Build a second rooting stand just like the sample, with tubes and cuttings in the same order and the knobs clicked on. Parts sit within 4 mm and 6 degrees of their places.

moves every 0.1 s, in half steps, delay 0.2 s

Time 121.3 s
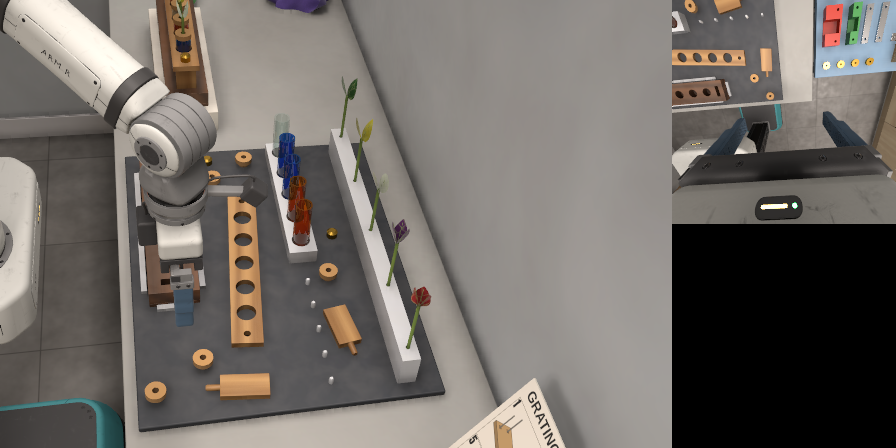C545 R470702423500600500519500402110e394615468

hold
B496500500
B487500500
B475500500
B464500500
B457500500
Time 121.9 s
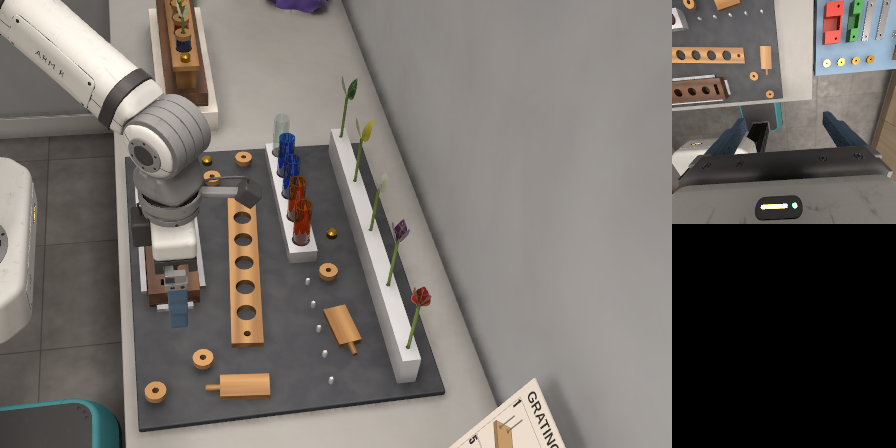C545 R467702422499600500519500402110e392615467

B455500500
B457500500
B463500500
B474500500
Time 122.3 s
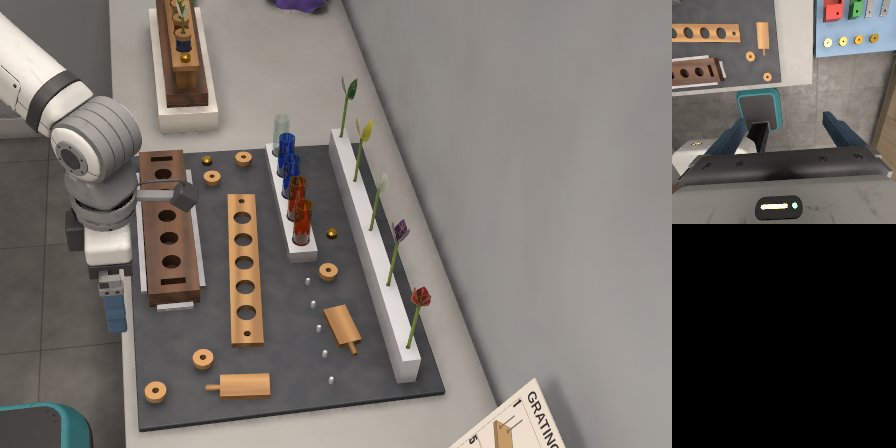C545 R449702419500600500519500402110e375615464

B487500500
hold
hold
hold
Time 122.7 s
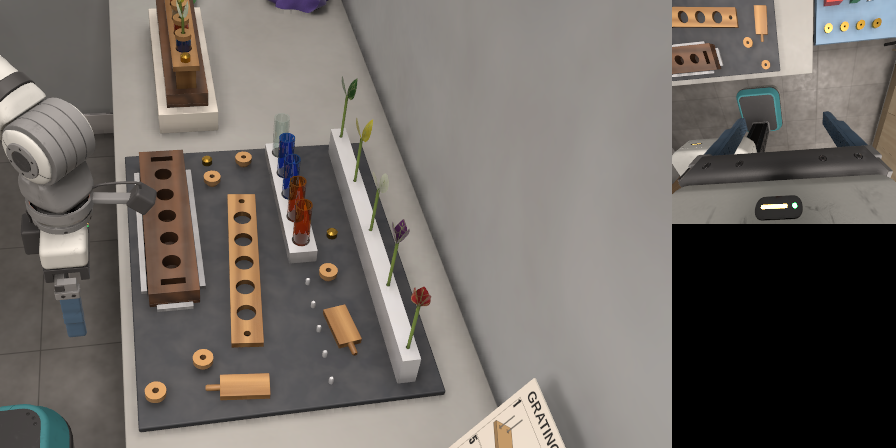C545 R440702417500600500519500402110e365615462

hold
hold
hold
hold
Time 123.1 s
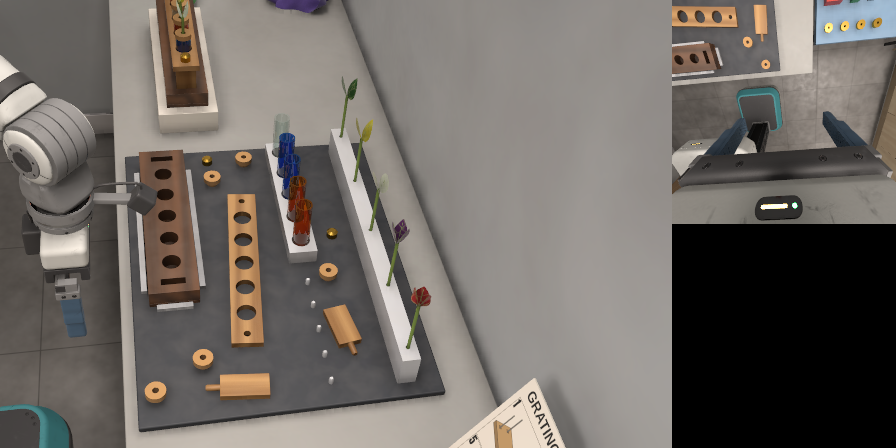C545 R440702417500600500519500402110e364615462

R512508507500494500460
R527520516500486498460
R545534526501476498460
R558544535501468496500
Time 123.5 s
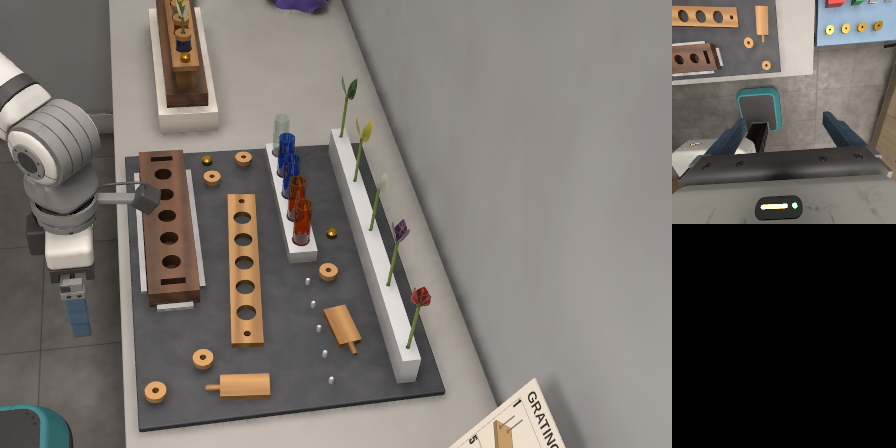C545 R442703418500600500522500402110e365615462

R567550539503464495460
R570552541503462495464
R570552541503462495500
R568552541503462495500
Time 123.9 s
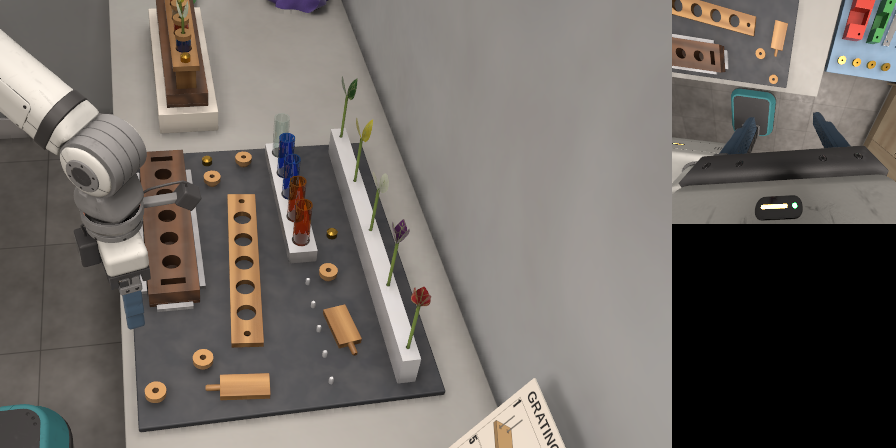C545 R454712425502600502543501410078e373618460

R568550541503462495500
R568550541503464495500
R568552541503464495500
R568552541503462495500
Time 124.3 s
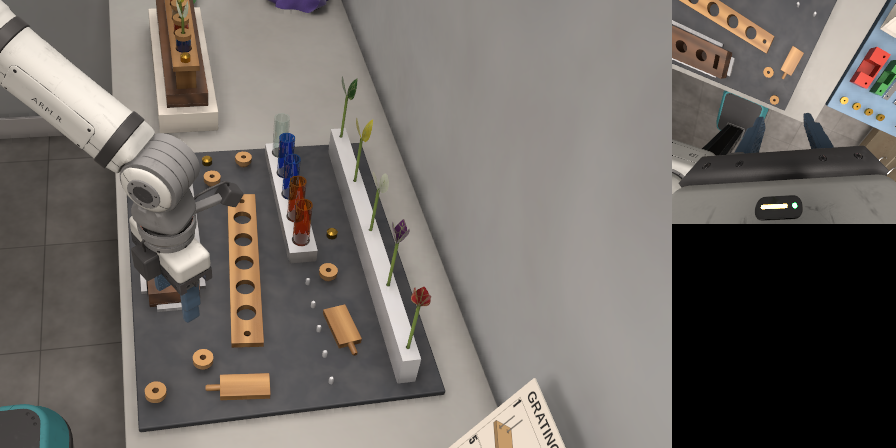C545 R469723434504600504567501425055e386622459

R568550541503462497500
R568550541503464497500
R568550543505464497500
R566552543505462497500
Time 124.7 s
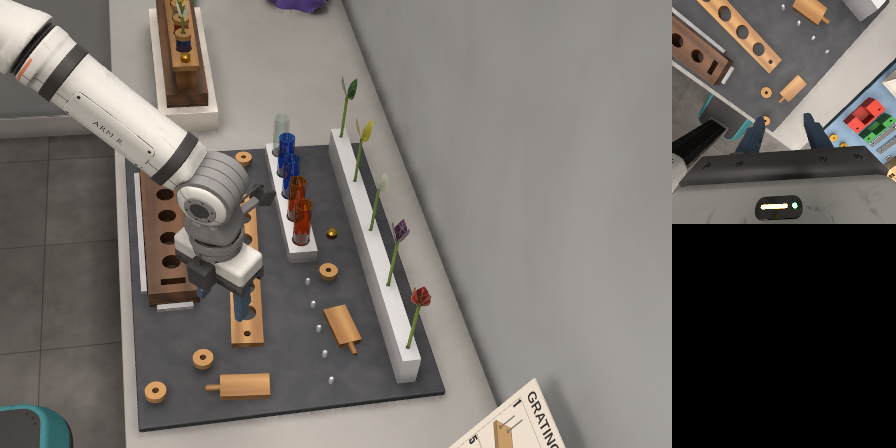C545 R485735443504600508586501449055e403632458

R566552542505462497500
R566552542503464497500
R565550540503464497500
R566550542506464499500
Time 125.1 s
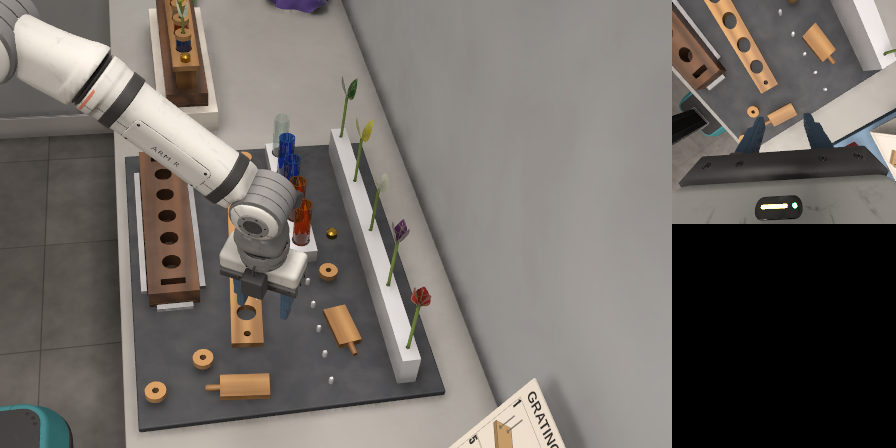C545 R497745451503599512596501471055e414640459

R566550542506464499500
R566552542504462499500
R566552542504462499500
R565552540506464499500
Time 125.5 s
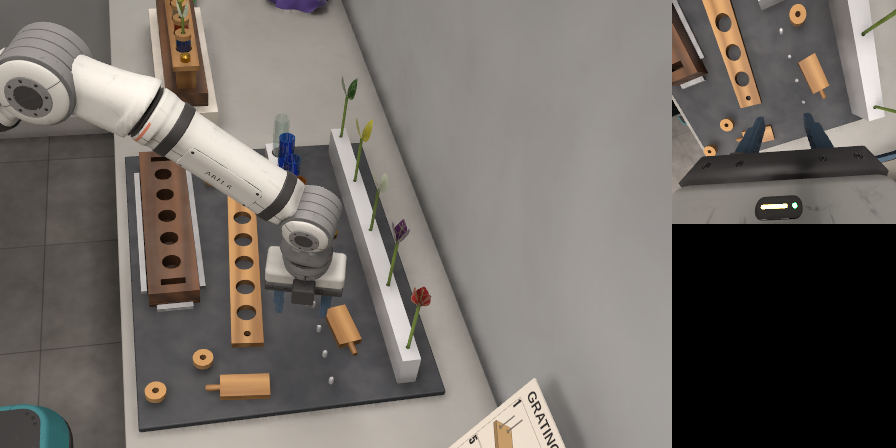C545 R511755460500599516600501497055e427655461

R563554538506464499500
R556554534504466501500
R539548525502472501500
R522538515502482500500
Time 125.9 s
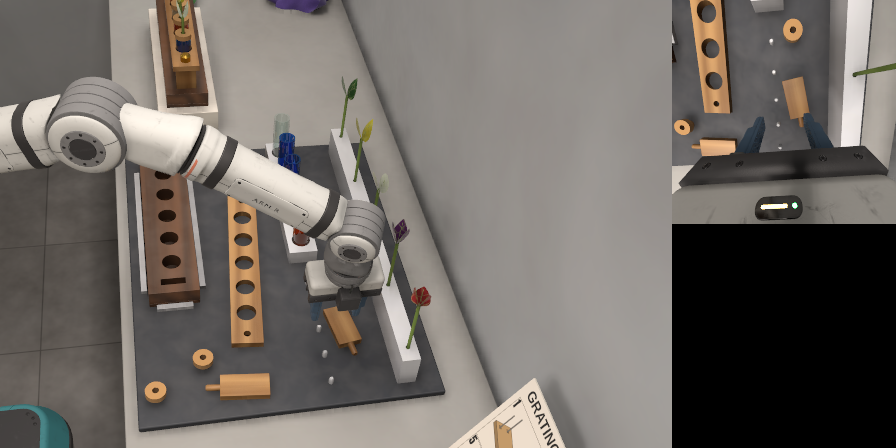C545 R526768469494598519596501527055e441682465

R510522506501490498500
R504512501
hold
hold
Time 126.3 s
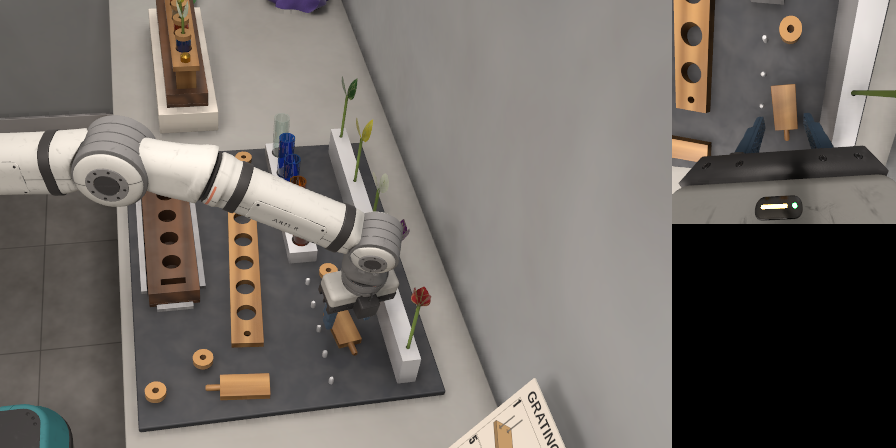C545 R529774471492598519593501536055e444692466

hold
hold
hold
R499510502502502500500
R497522505502504500500
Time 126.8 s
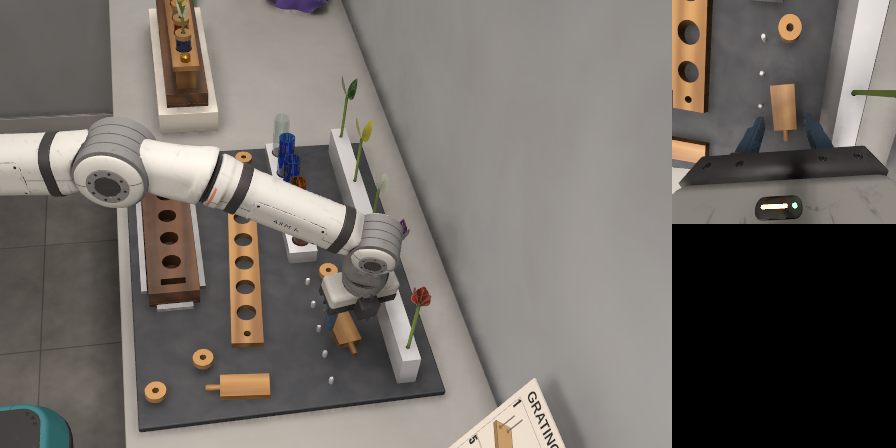C545 R529774470492598519593500536055e444692466

R497532503
R498534500
R500528500
R500518500
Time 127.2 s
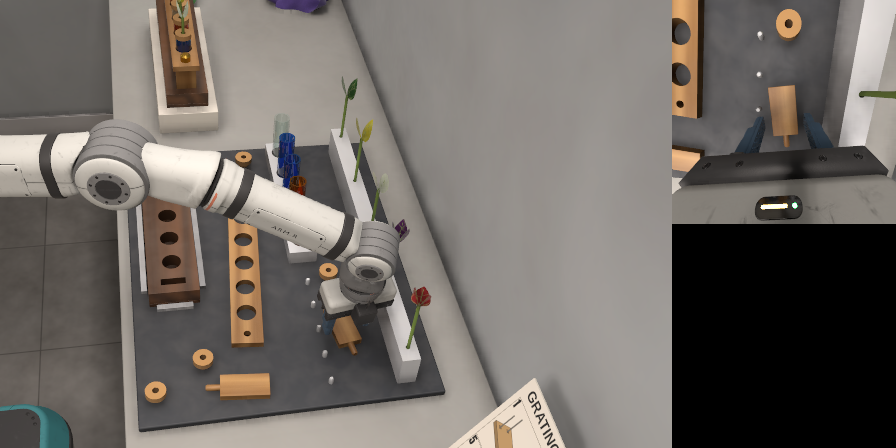C545 R529778471493598520594500534055e444693466

R500508500
hold
hold
R500498500500500500460
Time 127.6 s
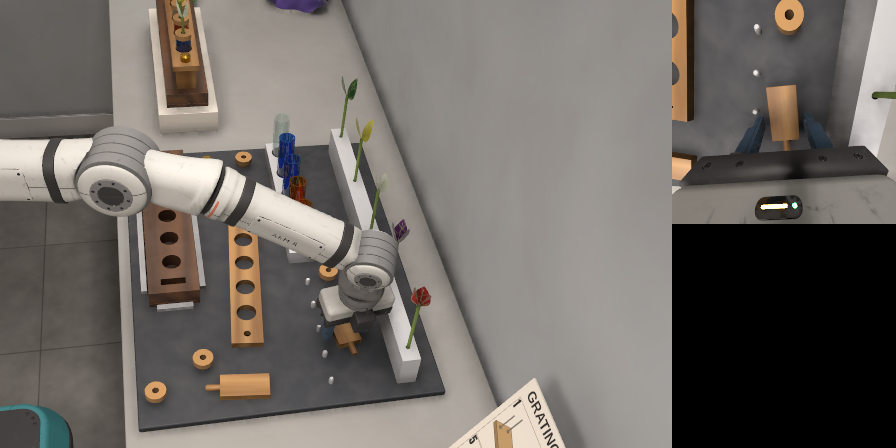C545 R529782471493598520594500534055e445696466

R500498500500500500460
R500500500500500500460
R498500500500500500460
R498500500500500500460
R500498500500500500490
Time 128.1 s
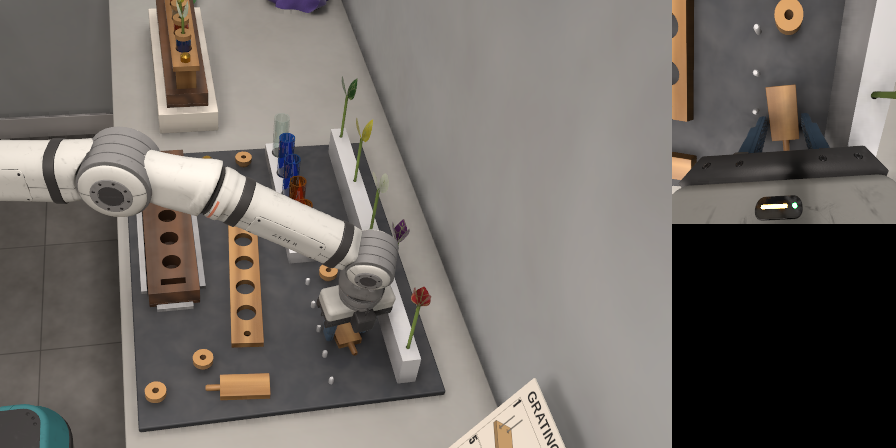C545 R529782471493598520594500534044e445696466

R500500500500500500490
R500500498500500500490
hold
hold
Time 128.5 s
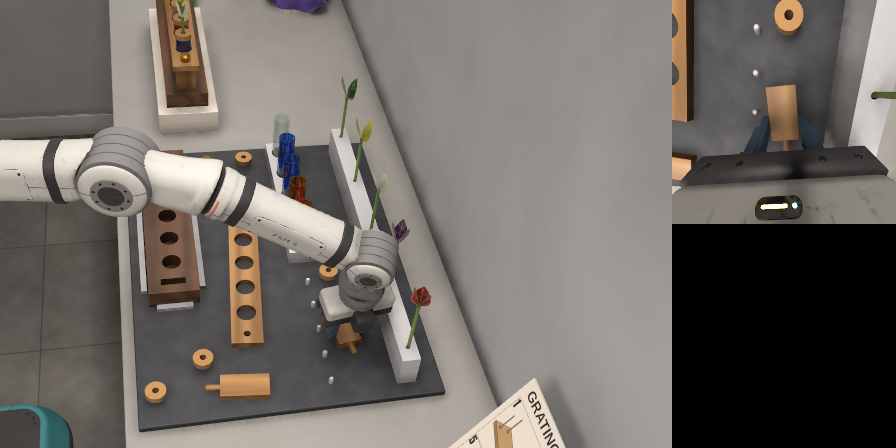C545 R529782471493598520594500534039e445696466

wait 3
R500486500498504500500
R500474500496508499500
R496468499491518498500
R491472498487530497500
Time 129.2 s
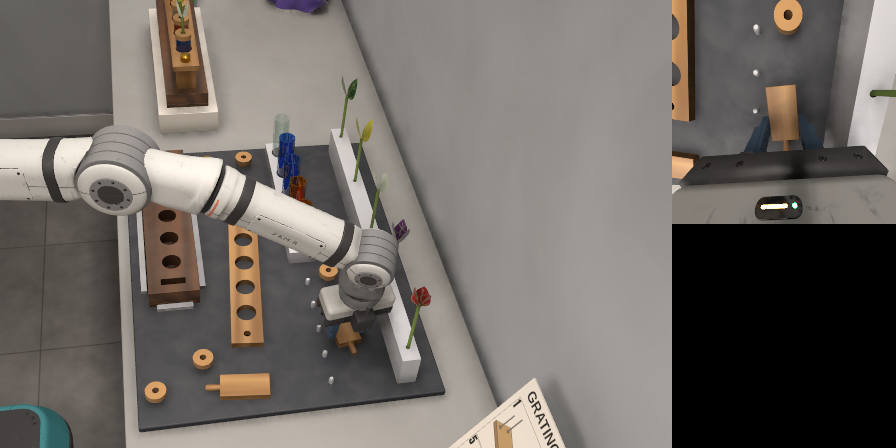C545 R529780471493598519595500532039e445695466

R485476499484534496500
R482480500483534496500
R477482499483534498500
R475484500484536500500
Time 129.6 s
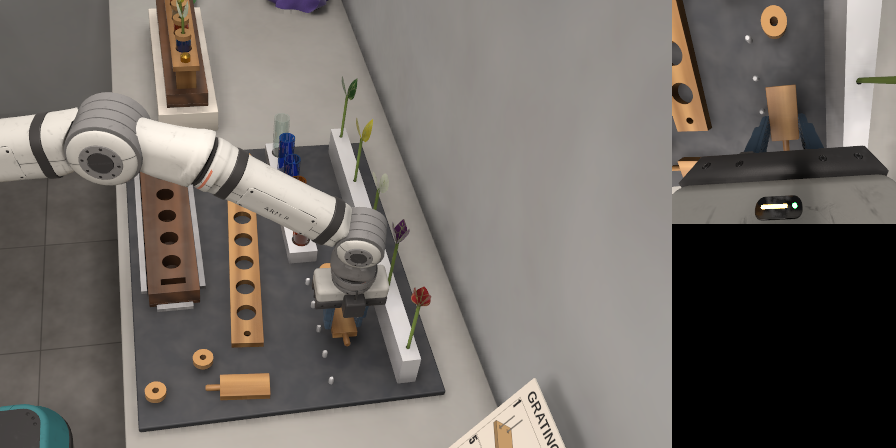C545 R527775471499599511599500512039e442684468

R473486500482536502500
R473488500483534504500
R473490498483534504500
R471490499484536504500
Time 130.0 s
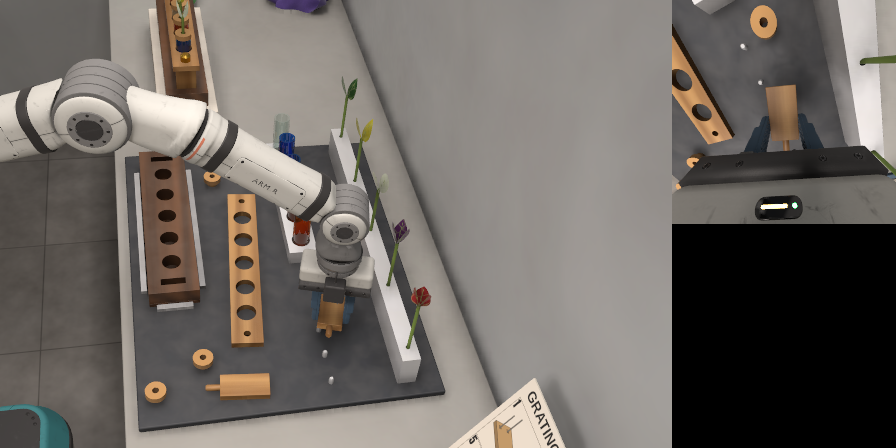C545 R521772471499600498599500486039e439674472

R469490501484536504500
R469490501483534506500
R467492502483534508500
R467494502486536510500
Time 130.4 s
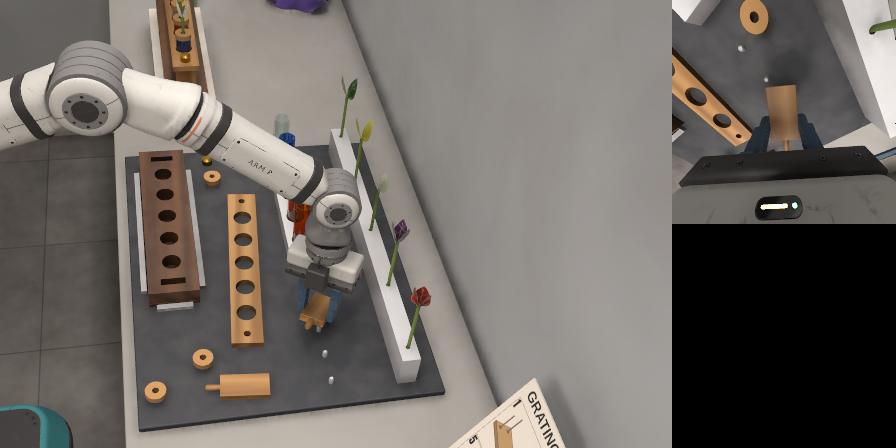C545 R516770471495599487592500462039e437670475

R467492502486536510500
R467492500486534510500
R466494502486534512500
R466494504489536513500
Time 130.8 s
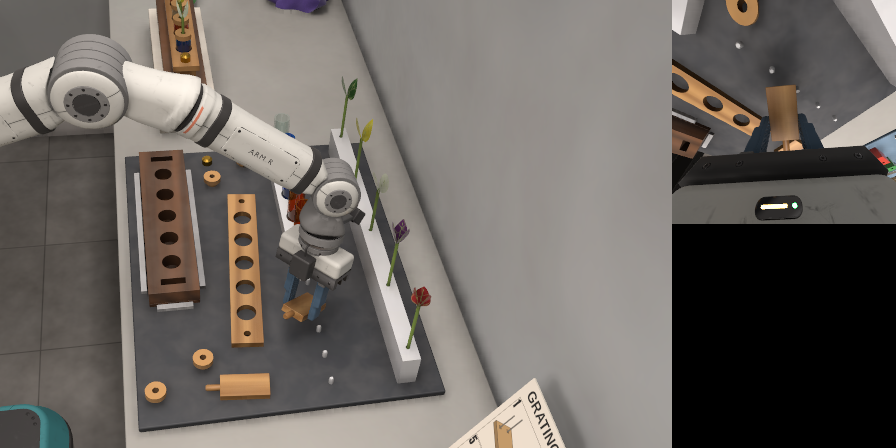C545 R509769471484597479580500440039e436669478

R468494504489536513500
R466494504489534513500
R467492506491534515500
R467492506491536515500
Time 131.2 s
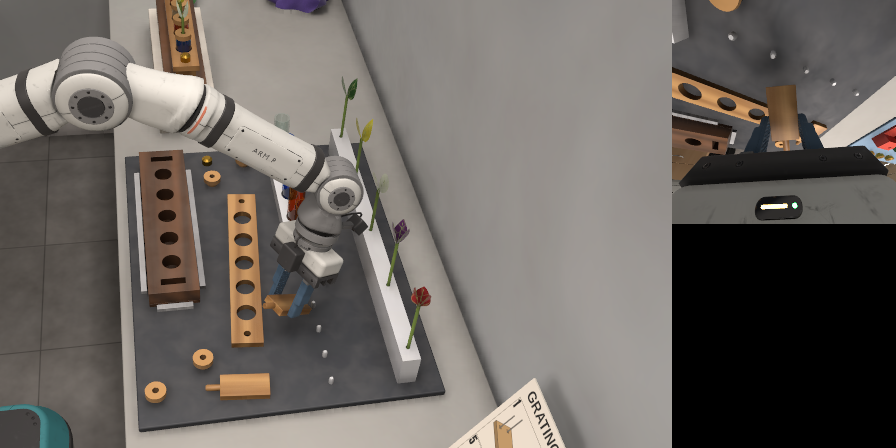C545 R502768472470593477562500421039e437671479

R466494504491536515500
R465494507494534516500
R465492507494534516500
R467492508496536517500
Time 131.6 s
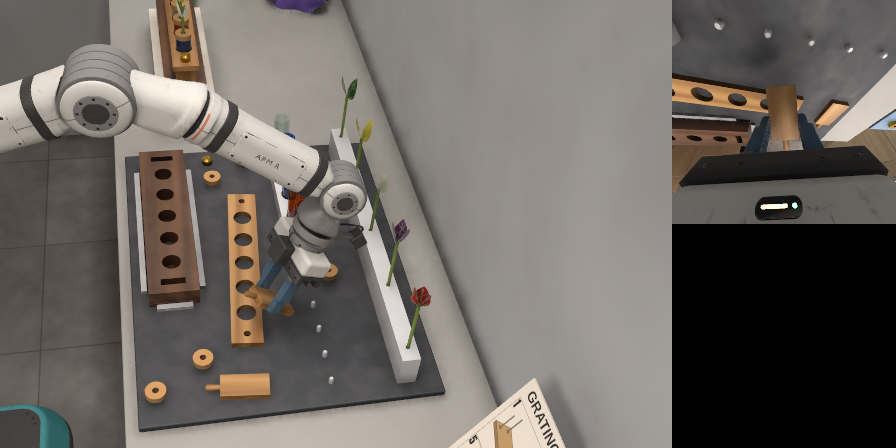C545 R495766473456587480540500408039e438673479

R467492508496536517500
R467494508498536517500
R467492508498534517500
R467492510500534516500
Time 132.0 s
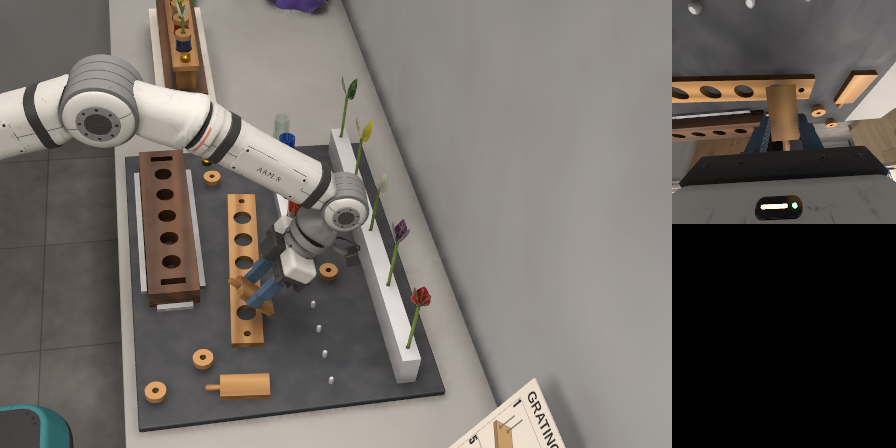C545 R488765475442581491515500401039e439676477

R469492510500536516500
R469492510502536518500
R469492510502536518500
R470492512504534517500
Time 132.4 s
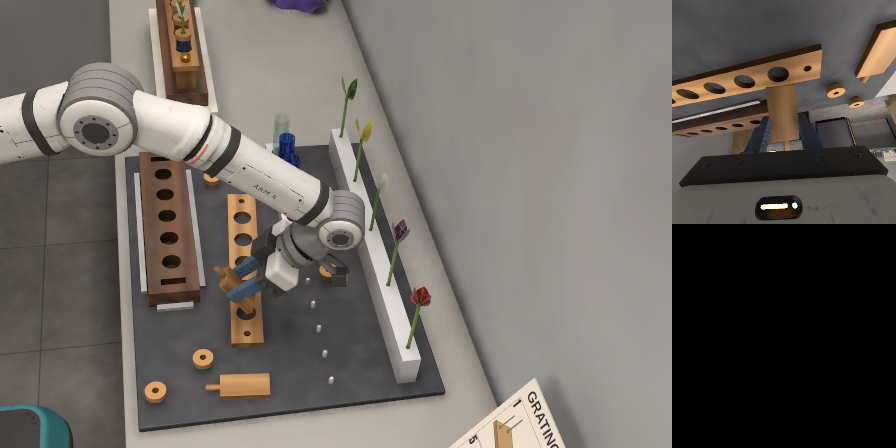C545 R481763477432573507490499401039e440676473

R470490512506534515500
R470490512506536515500
R472490511506536515500
R474492513508536517500
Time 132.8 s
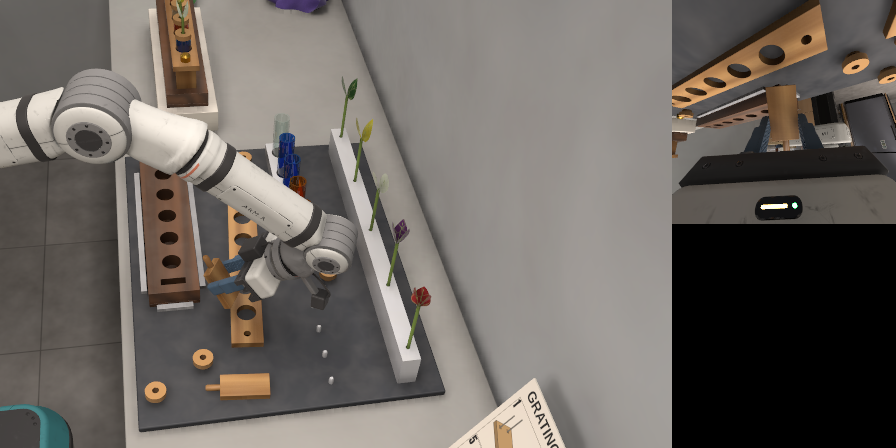C545 R475762479428564527465500406039e439675469

R474492513510536514500
R474490511510534514500
R474490511510534514500
R474492513512536514500
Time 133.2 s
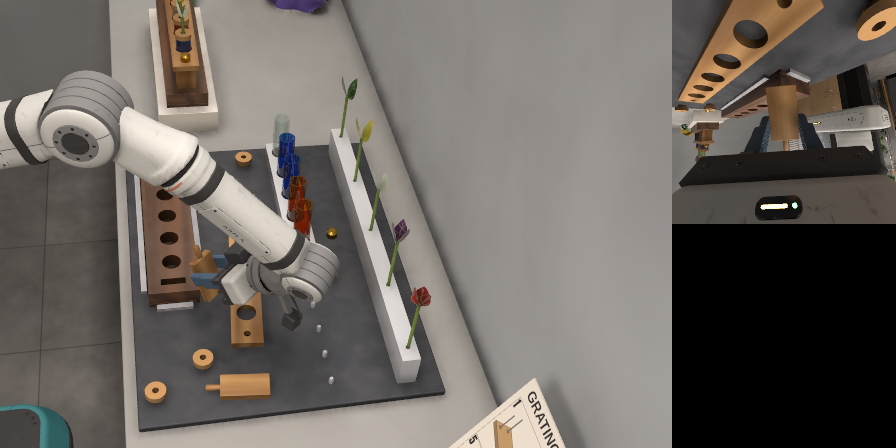C545 R470760482431554549442500418039e437672463

R476492512511536512500
R476490510513536511500
R478492510513534509500
R478494510515534509500
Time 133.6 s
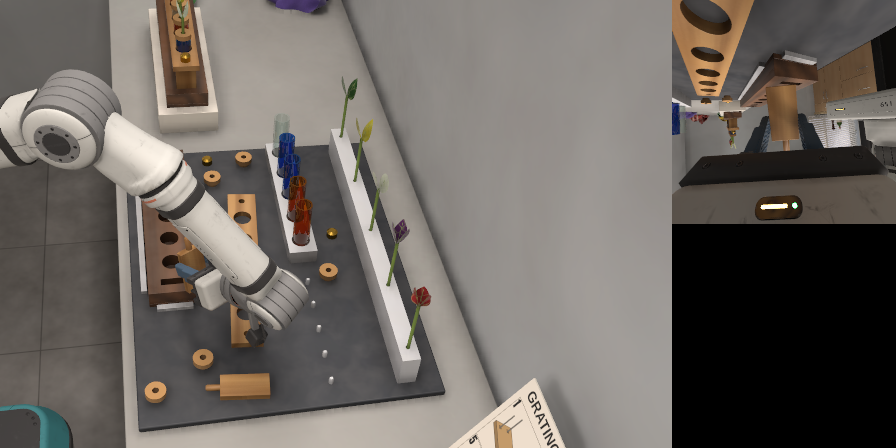C545 R464758484442543569424499436039e434668457

R478494510515534509500
R480494509515536509500
R481500507514536507500
R481504507516534504500
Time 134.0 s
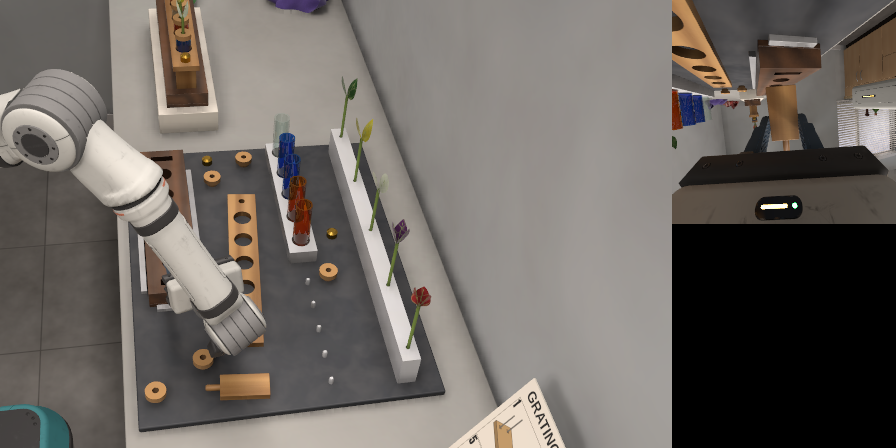C545 R460757487459532585410500457039e431664451

R489506505513526503500
R494508501509518502500
R498510500504510501500
R498508500502506501500
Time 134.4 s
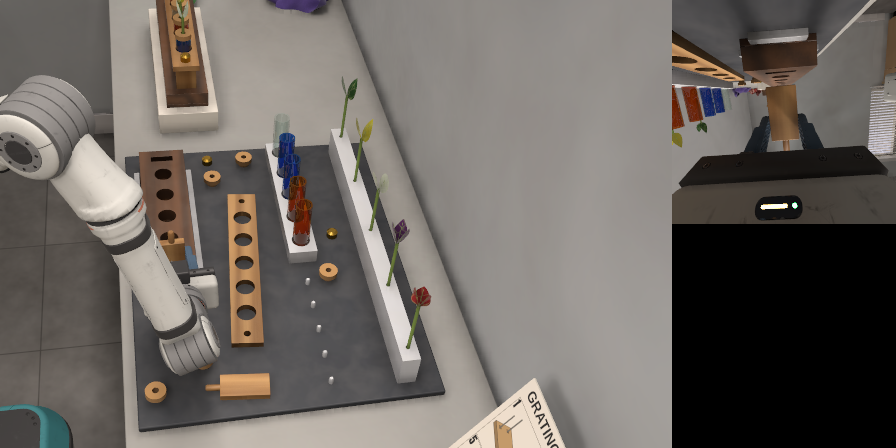C545 R457758488478522595403500477039e429663446

hold
R500502500500500500500
R500500500
hold
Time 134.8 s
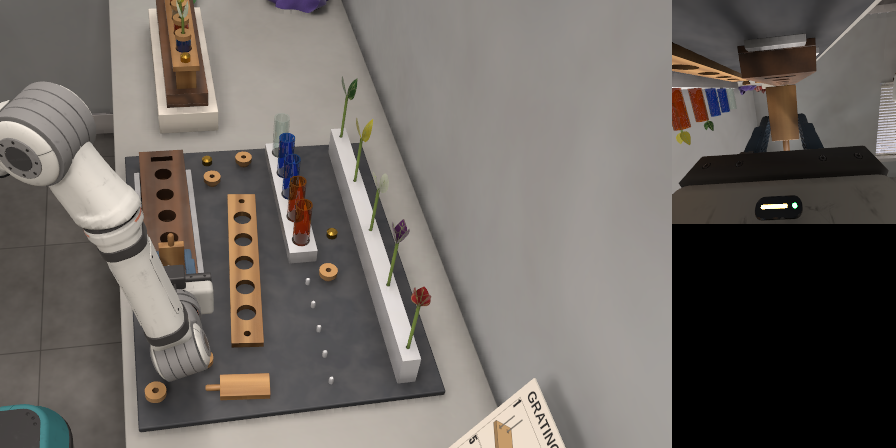C545 R457759488482520596402499481039e429664445

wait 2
R500510500
R498522499
R498532499
R500534500
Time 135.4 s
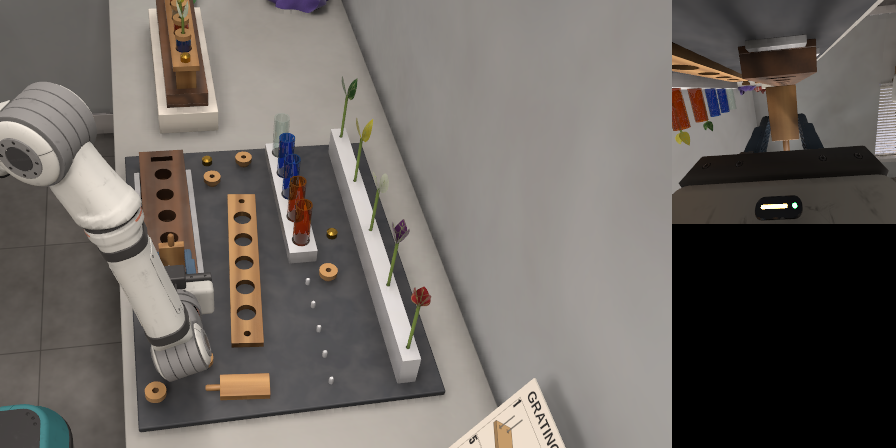C545 R457760488481521596402500481039e429665445

R500532500
R500524500
R498514500
hold
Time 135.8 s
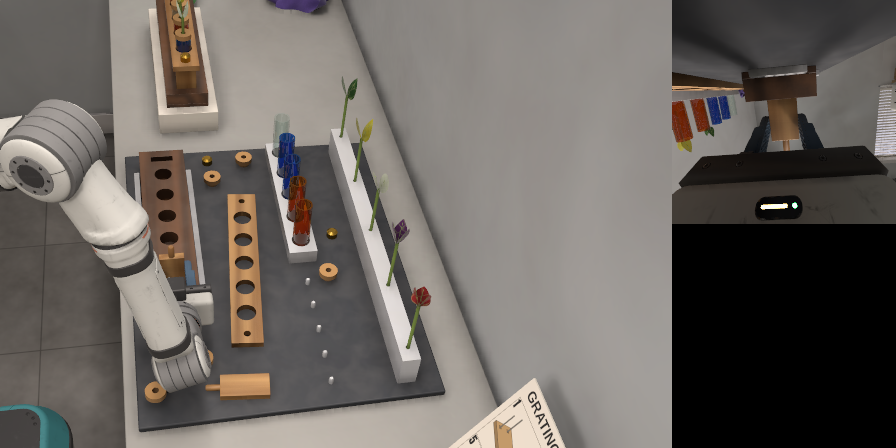C545 R457767488481521596402500481039e432670444

hold
R500500500500500500513
hold
hold
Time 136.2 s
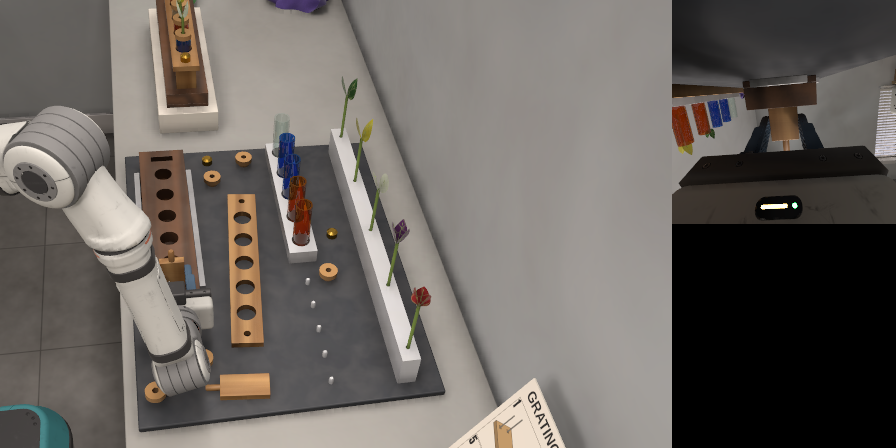C545 R456768488481521596402500481039e433671443

hold
hold
hold
R500480500
R500464500498498499500
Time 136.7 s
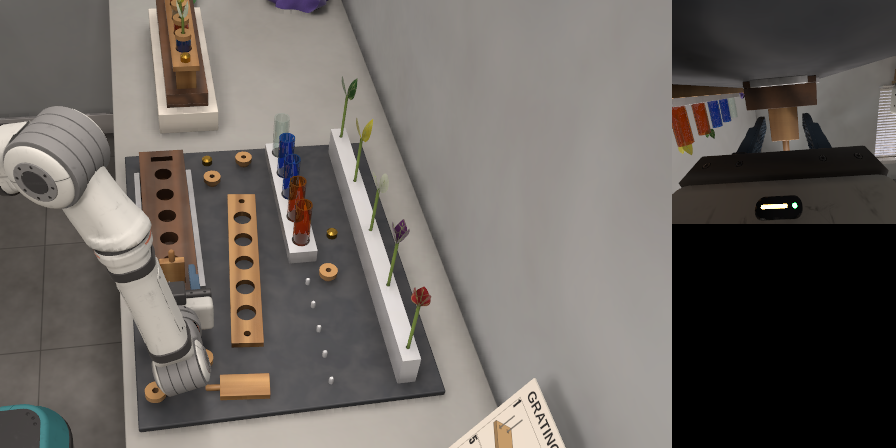C545 R457769488481520596402500481052e433672443

R498462499491492488500
R498470499484488477503
R500476498479486472500
R500476498479484472500
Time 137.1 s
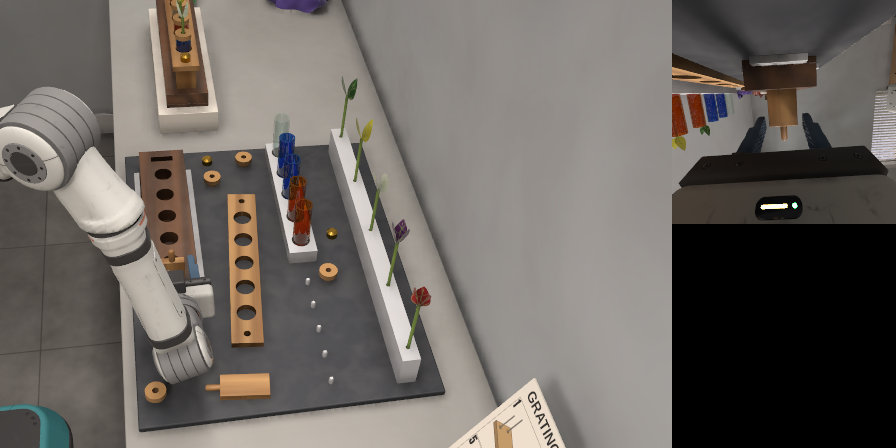C545 R456763488479526594403504478052e430666445

R499478496479484472500
R501478494479484472500
R502478489479484472500
R504480484478484470500
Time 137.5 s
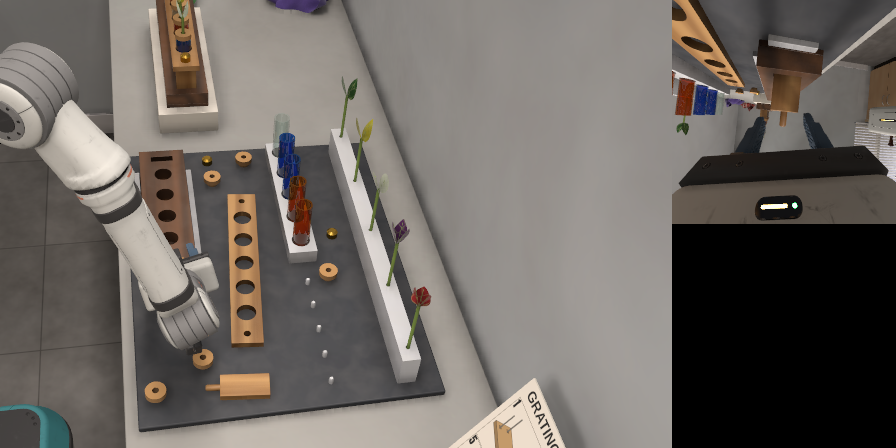C545 R456758487477544587408519466055e424654449

R506482482478484470500
R507482480479484472500
R507482480479484472500
R509484477479484472500
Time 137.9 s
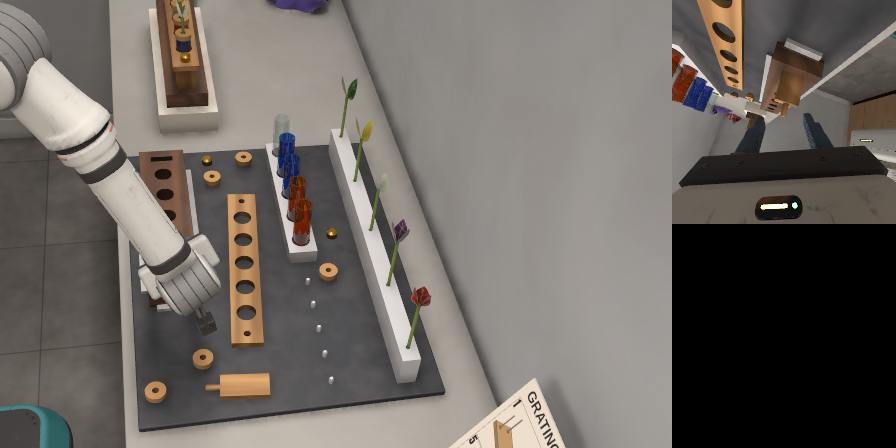C545 R457754484478562576418531451055e417645454

R511484477479486472500
R511484477479486472500
R510484475479484472500
R510484475479484472500
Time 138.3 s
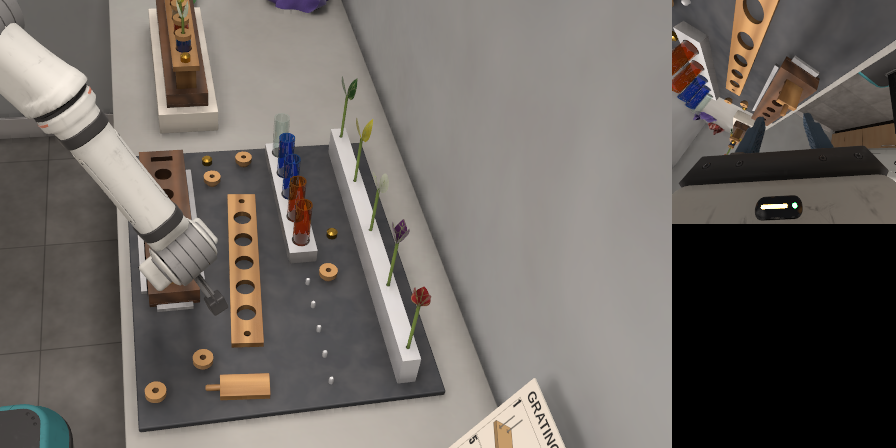C545 R459750479485576563431538438055e410637457

R512484474478484470500
R512486474478484470500
R514486474479484472500
R514486472479486472500
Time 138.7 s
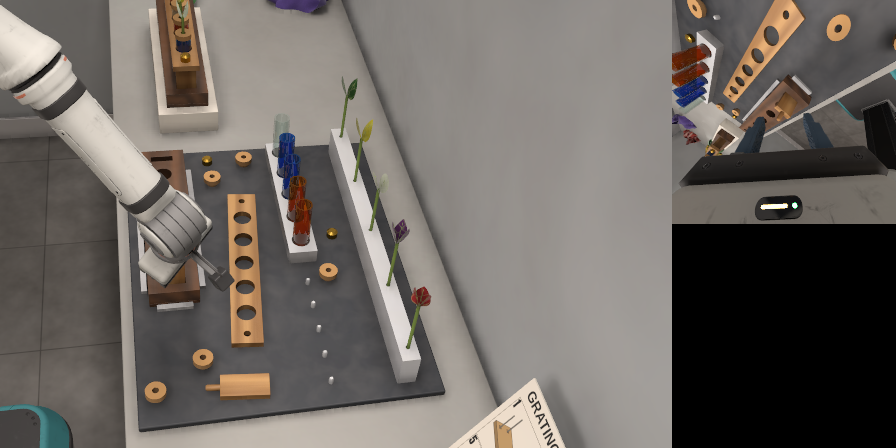C545 R461747474495587549448540425055e402631460

R514486472479486472500
R512484472479484472500
R514484474479484472500
R516484473478484470500
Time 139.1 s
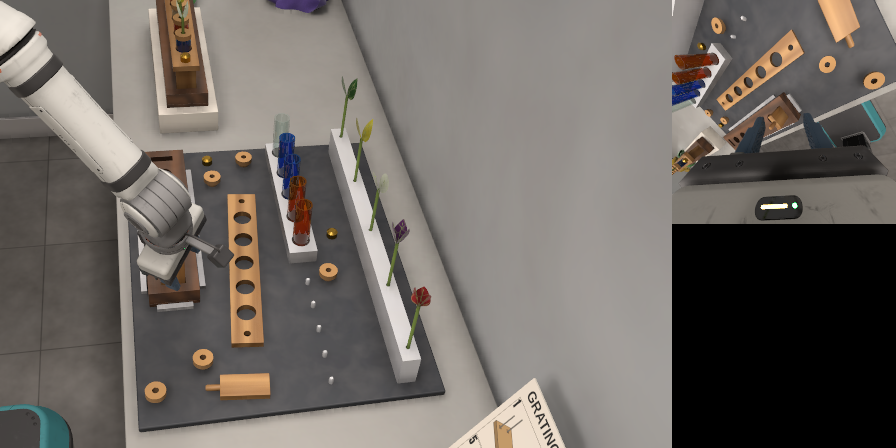C545 R464745468509593536464537414055e395626462

R514484474478486470500
R514482474479486472500
R514484472479484472500
R516484471479484472500
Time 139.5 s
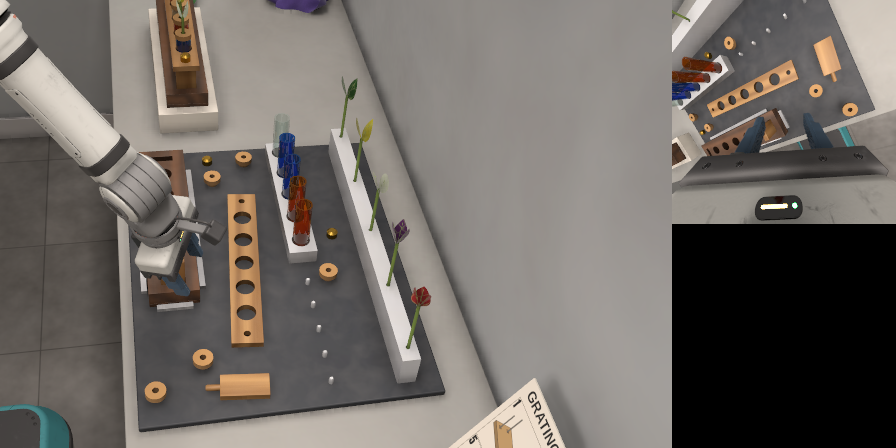C545 R467741463525594523481528406055e388623463

R514482474479486472500
R514482474479486472500
R517486475480484470500
R518490473481486472500
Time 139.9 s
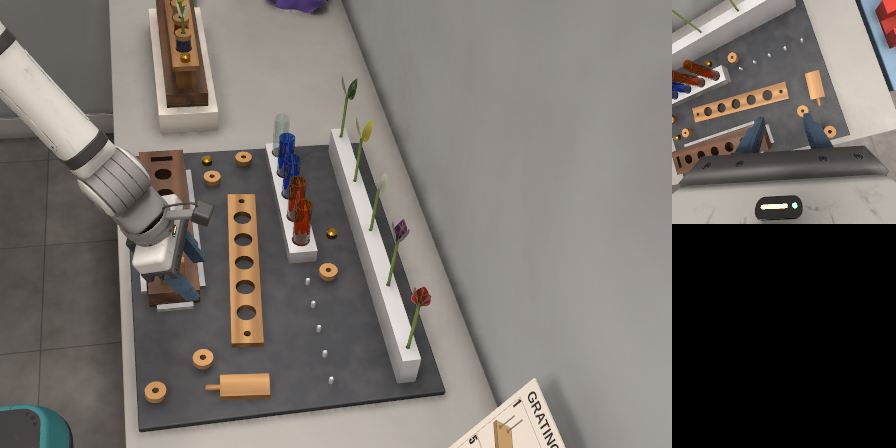C545 R470738457542590513497516401055e382620464

R518500471483488480500
R521508468488492484500
R526532465494496491500
R530556464497498497500
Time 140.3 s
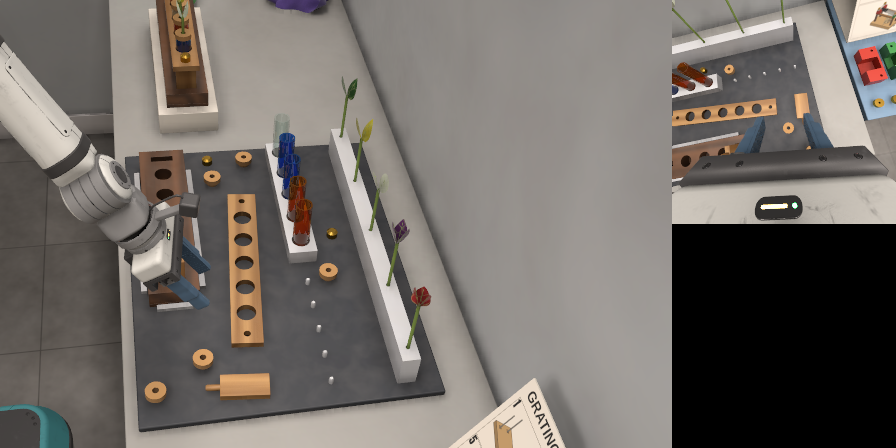C545 R474737451556582507508503400055e380619464

R534580469
R533596475
R530602480
R527600483
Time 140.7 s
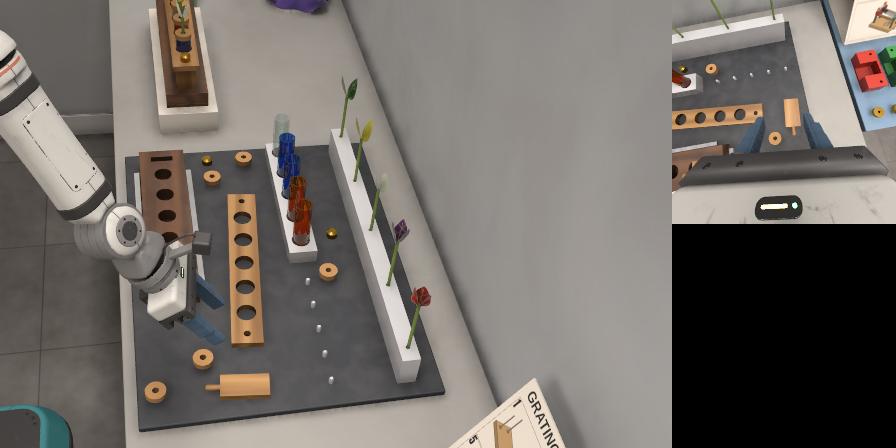C545 R481750444558581506509501400055e392625458

R519582487
R511560493
R503534497
R500518500
